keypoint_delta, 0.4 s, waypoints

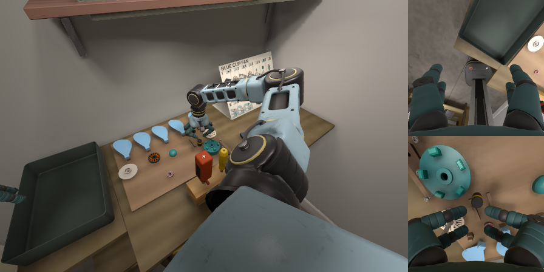R -22 546 545, 0 100 0, -98 0 -22, 24, tips 19 -20 109, 19 20 109, -19 21 109, -19 -20 109. L -425 321 90, 0 100 0, 47 0 88, 112, tips 19 66 131, 19 -66 131, -19 -66 131, -19 66 131. Base. Head -62 45. Camera 1400, 0 71 71, 100 0 0

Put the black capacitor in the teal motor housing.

R498521500505500501496500499t500500500i500500500m500500500r500500500 L500500500500501501500501501 B500500500
